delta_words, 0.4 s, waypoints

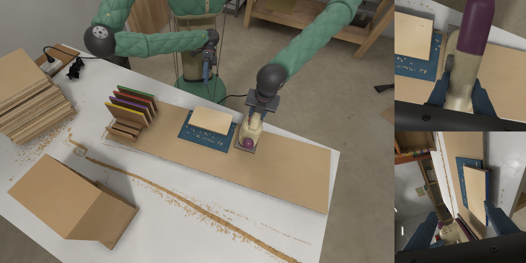R 17 726 704, -14 42 -90, 7 91 41, 78. L 217 679 455, 0 100 0, 93 0 -36, 34. Base. Camera 1669, -3 87 49, 100 3 0

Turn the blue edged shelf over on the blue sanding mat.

R right 20 down 6 away 15 tipaway 1 cw 10 open 11 L right 40 up 5 near 19 tipaway 0 close 10 B500500500
